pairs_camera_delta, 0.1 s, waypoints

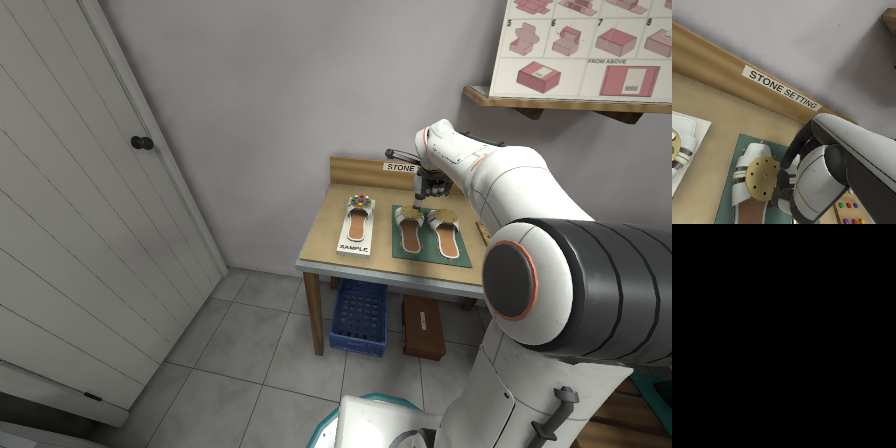R 288 -66 773, 0 77 64, 55 -54 64, 0, tips 24 51 155, 26 78 157, 9 63 92, -14 59 82, -31 59 74. Base. Camera 1364, 0 -77 -64

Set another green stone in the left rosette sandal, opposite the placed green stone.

position x=-39 y=+7 z=+15 rotation rx=+0.0 ry=-0.6 rz=+0.3 thumb thumb_x=+0 thumb_y=+4 thumb_z=-2 index index_x=+1 index_y=-4 index_z=-2 middle middle_x=+0 middle_y=+0 middle_z=+0 ring ring_x=+0 ring_y=+0 ring_z=+0 little little_x=+0 little_y=+0 little_z=+0 | base forward=+0 left=+0 turn_left=+0.0
